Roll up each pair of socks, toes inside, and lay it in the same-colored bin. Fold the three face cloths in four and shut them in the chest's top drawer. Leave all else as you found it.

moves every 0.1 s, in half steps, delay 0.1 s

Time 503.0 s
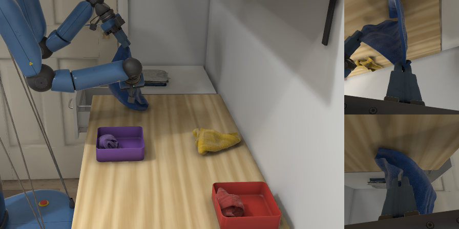C525 R467665666493570572403512478003e395630600 L461627696557582492542479588003e369633699

R490468481482506486500 L491498511515528492500
R490468485482506484500 L491498511515528492500
R492466487480506483500 L490500513515528492500
R489466491480508485500 L489502511513528494500
R491464493478510485500 L489500511509530495500
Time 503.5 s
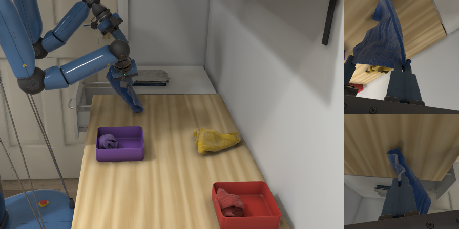C525 R464655660510583555405524481003e387632600 L458627699561578487563462567003e362634700

R489462493478512485500 L491500511506532499500
R489460495478512485500 L491502511506532499500
R489460495478514485500 L489502511506532499500
R489456493478514485500 L489502509506532501500
R489454493478514485500 L489502511506532501500
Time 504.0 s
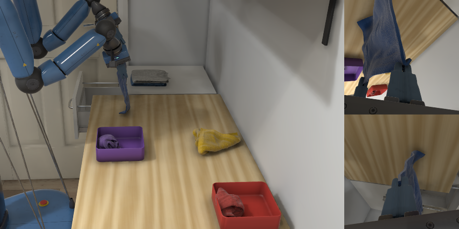C525 R461645658527590534407534486003e385632603 L455627702556578474580457543002e364633702

R489454495478514485500 L489504511506532499500
R486452496478514485500 L489504511506532499500
R486452496478512485500 L489502511506530499500
R488460497481510488500 L491502509504524500500
R492470497487508492500 L493502507504518500500
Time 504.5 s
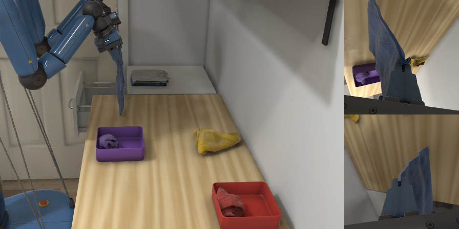C525 R457632657543590510411544489003e387630610 L452628705548580463588455515002e367633705

R496484498
R500496498498502498500 L498500500502502500500
L500500500
hold
L500500502500500500500
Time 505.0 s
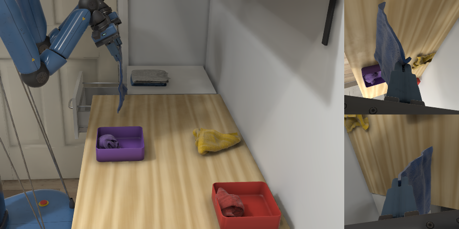C525 R456629656546589505412546490003e387630611 L451629706545580461589455509002e368633705

hold
hold
hold
hold
hold
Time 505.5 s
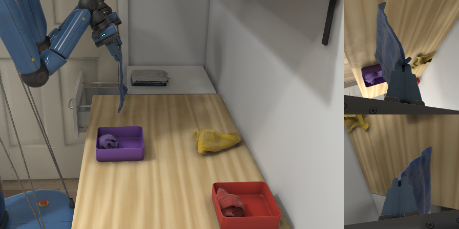C525 R456629657546589505412546490003e387630611 L451629706545580461589455509002e368633705

hold
hold
hold
R504512500 L504512500
R508526499 L508526499
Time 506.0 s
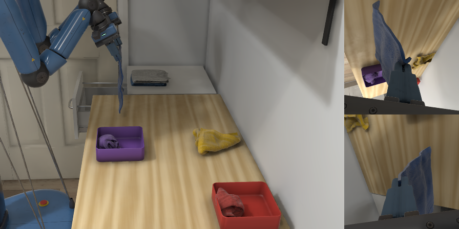C525 R457629657546589505412546490003e387630611 L451629706545580461589455509002e368633705

R516540500500500500500 L516540500
R524548501500500502500 L524548501502500500500
R532550502500500504500 L530550502501500504500
R536548502499500506500 L534548502503498508500
R540546503499500508500 L540546503503498508500
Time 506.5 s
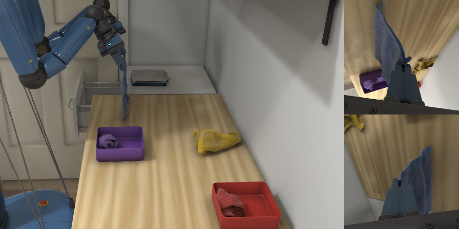C525 R463641657543590505410543490003e387630609 L458641706543582461590457509002e368633704

R542544501499500508500 L542544503503498508500
R544542501499500508500 L542542503503498510500
R542540503499500510500 L542540503503500510500
R542540503499500510500 L542538503503500510500
R544538503501500512500 L542538505504498513500
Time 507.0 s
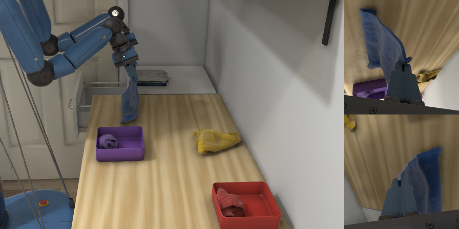C525 R473652658535593504407536489003e393628611 L468652706536586463593465509002e376631706

R544536503499500512500 L544538503502498512500
R544536503499500512500 L544536503502498512500
R546536504499500512500 L546534506502500512500
R546534504499502512500 L546534506502500512500
R548532504499502512500 L546534506502498512500
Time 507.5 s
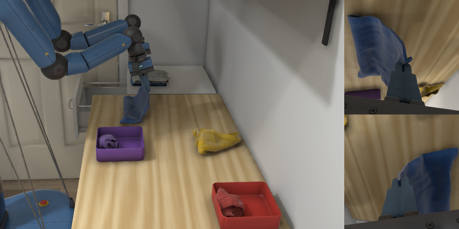C525 R487664659523597502403524489003e408621617 L482664708525591466597477510002e393625709

R546530504499500512500 L546530506504498513500
R538522503501500510500 L538524505503498510500
R528516503499500506500 L528516501501500506500
R514506502500500504500 L514506502502500502500
hold
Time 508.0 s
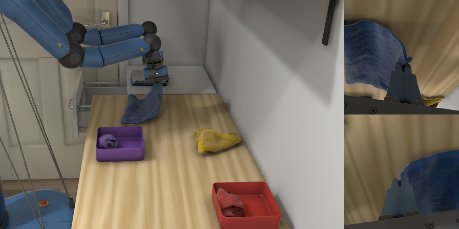C525 R497671660515599501402515489003e418613620 L492671709517593467598486510002e404618710

hold
hold
hold
hold
L500502500
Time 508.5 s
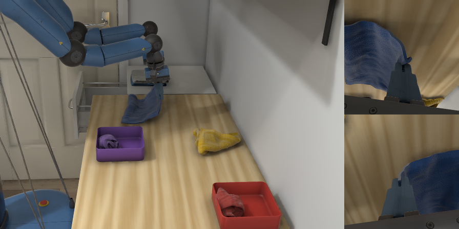C525 R498671660514599502402514489003e419613621 L492671709517593468598486510002e404618710

hold
hold
hold
hold
R508498501500500496500 L510496501500500498500
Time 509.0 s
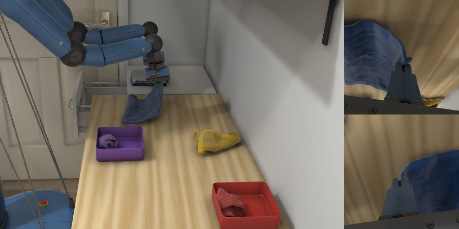C525 R498671660514599502402514489003e419613621 L492671709517593468598486510002e404618710

R520494502501500492500 L522494503501500492500
R532490504501500488500 L532490504501500488500
R540486503502500484500 L538488505502500484500
R542484503502500482500 L542486505502500482500
R540484505502500482500 L540484503502500482500
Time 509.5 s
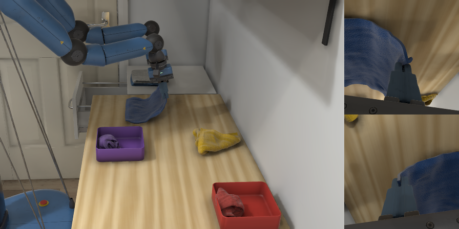C525 R505669661525597503404525489003e421611621 L500669710526591469597476510002e407616711

R534488504502500486500 L534486502502500484500
R524492503499500490500 L524492503501500490500
R512494501501500492500 L512496501501500494500
hold
hold
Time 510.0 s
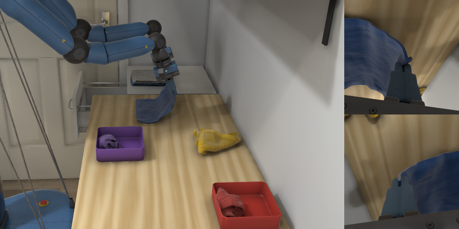C525 R512666662534594504407534490003e422610621 L507667710535589470594466510002e408615711

hold
hold
hold
R500500500
L498498500
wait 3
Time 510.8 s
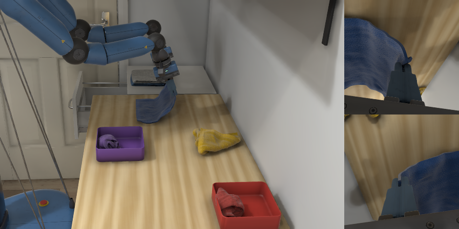C525 R512667662534594504407534490003e421611621 L507667710535589470594466510002e408616711

R490502499500500498500 L488502499500500498500
R476504497500500496500 L476504497500500496500
R462508495501498494500 L462508497501498494500
R456510495501498494500 L452510496501498494500
R454514494499498490500 L450514494501498490500
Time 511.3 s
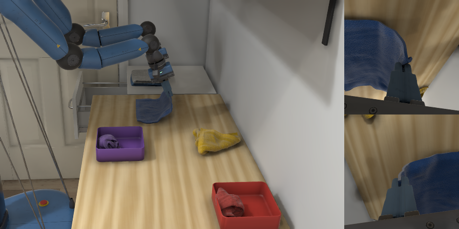C525 R506668661537593505408537489003e416615619 L501668710538588470592463510002e402620710

R456518495500498486500 L454518494501498488500
R458522495502498486500 L456522495502498486500
R460524495502498486500 L456524495502500486500
R462526495502500486500 L458526497502500486500
R462528495502500486500 L460528497502498484500
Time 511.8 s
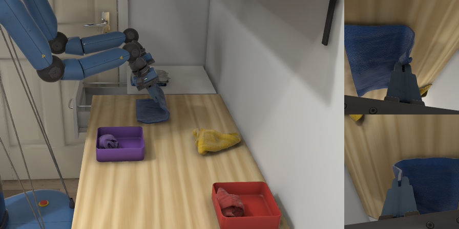C525 R493675660549587506414549488003e398627612 L487675708549582472587451511002e380630705

R464532496504498484500 L462530495502498484500
R466534496504498484500 L464534496502498486500
R468536494502500486500 L466536498502498486500
R468538496502500486500 L466538498502500486500
R468540496501498488500 L468540498501500488500
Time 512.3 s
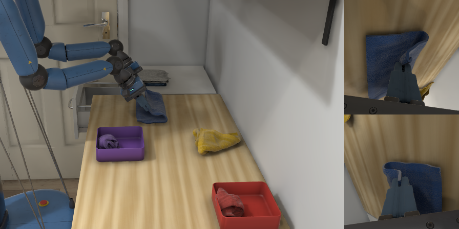C525 R484684659560579509421561489003e385631605 L477684707561575474579440511002e364633702

R470540494501498492500 L470538496501498490500
R476532497501500494500 L474532497
R484522498500500496500 L482522498500500496500
R492512499 L492512499
R498504500500500498500
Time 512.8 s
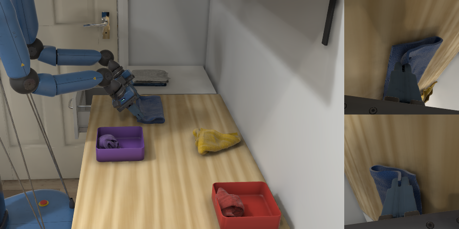C525 R478692658564577510424564489003e380633602 L471692706565572475576436511002e358634700

hold
hold
hold
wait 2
R502496500 L502498500
hold
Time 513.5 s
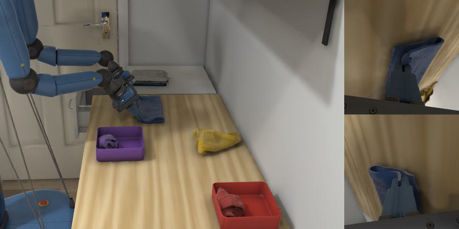C525 R479692658564576510425565489003e380633602 L471692706565572475576436511002e358634700

hold
hold
R496500500 L496500500
R494502499 L494500499
R494502497 L494502499
R494502497500500500510 L496502501500500500510
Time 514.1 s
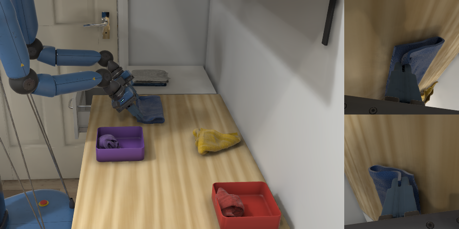C525 R478692658564576510425565489003e379633602 L470692706565572475576436511002e357634700

R498500500500500500506 L498500502500500500506
R502496500500500500513 L502496500500500500514
R506494501 L506494501
R506494501500500500505 L508494501500500500510
R504496500 L504496500
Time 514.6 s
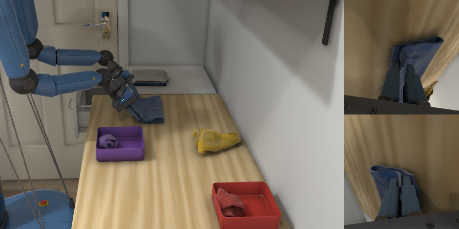C525 R478691658564576510425565489012e380633602 L471691706564572475576436511016e357634700

hold
hold
hold
R496496500 L496496501
R492492499 L492492503
R486484498 L485486504
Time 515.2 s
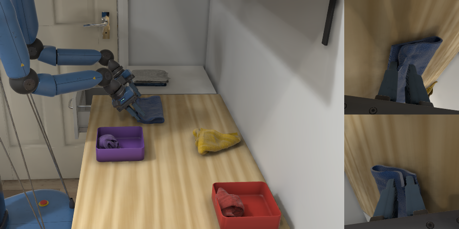C525 R478691658564576510425565489018e379633602 L471691707564572475576436511017e357634700

R478476497500500500503 L479476507500500498503
R476466495 L477466509
R478456495500500500505 L479460507500500500505
R480444498 L481446508
R482434500500500500506 L481436508
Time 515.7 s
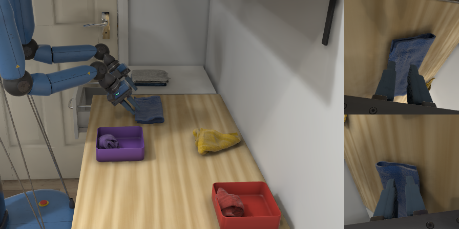C525 R472681657564576510425565489022e375634598 L465682709565572475576436511022e351634698

R486440498 L485440506
R490454497 L489454505
R494474499 L496474503
hold
R502498500
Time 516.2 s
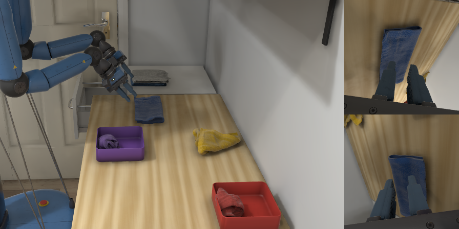C525 R469669656564576510424565489024e373634597 L462670710565572475576436511022e349634697

hold
L498498500500498500503
R501494492502504500500 L495498507500494504500
R502486484506508501503 L492498519499488508500
R505480476510512501500 L488496533497480510500
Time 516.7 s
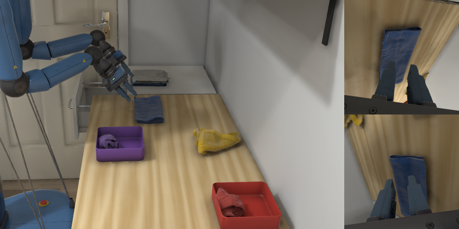C525 R470668655564576509424565491024e373634597 L462670712564573477577437514025e349634697

R508476471512514501504 L483498540496474514500
R508474469512516501500 L480498544496472516500
R508474469512518501500 L480498546496472516500
R508474469514518502500 L478500548496470518500
R508474469514518502503 L478500548496470518503
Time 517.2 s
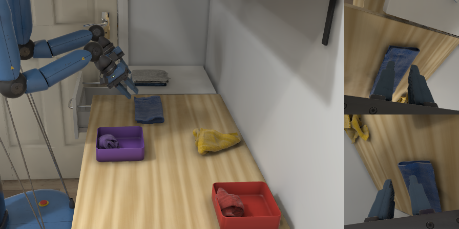C525 R472662648564576509423564508028e372634595 L457669722559580488578447533025e350634697

R510474469512516501500 L478500548496472516500
R510474469512516501500 L478500548494472515500
R510476469512518501500 L478500550494472515500
R512476471512518501503 L476502549496472516500
R512476471514516502500 L476500549496472516500
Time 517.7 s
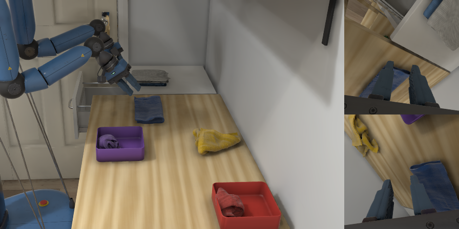C525 R474654639564576508426560530034e372634595 L450669737546589499572463559028e355634700

R512476469514516502500 L474500551496472516500
R512478467514518502500 L473502553496472516503
R512478467514520502500 L473504553494472513500
R514476466516520504500 L473508553493470511500
R517474464516522504503 L471510555491470511504
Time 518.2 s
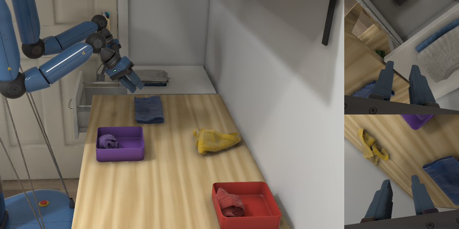C525 R477649631564576507431553548034e373634595 L444670750534594505559474577028e360634703

R519476462516522502500 L469516559491470511500
R519476464516520502500 L468518561493470511500
R518476466516520504500 L469522559493472511500
R516478466516520504500 L471524557493472511500
R516482470516520504500 L471528557493470511500
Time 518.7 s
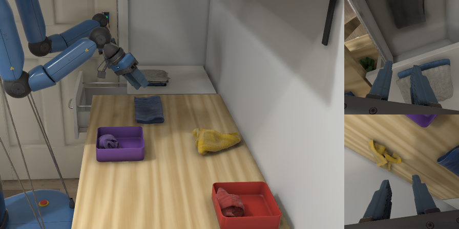C525 R482642621563578507441542569037e378633595 L435675766523597505537487592032e365633709

R513484475516522504500 L471530557493470511503
R510488483518522502500 L475532555493470511500
R507492489516518502500 L479534552493472511504
R503496492510512501500 L480544548495474511500
R500500498504506500500 L482556546497478512500
